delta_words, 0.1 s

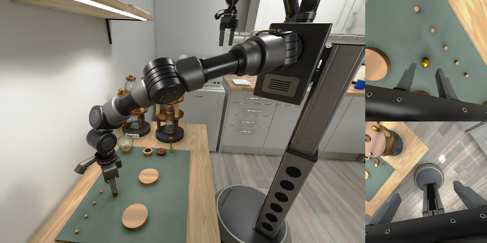R 241 35 995, 0 100 0, 61 0 79, 110. L -260 527 450, 0 100 0, -53 0 85, 42. Base. Camera 1361, 2 47 88, 100 -3 0

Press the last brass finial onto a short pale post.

R right 0 L right 1 down 20 B500500500
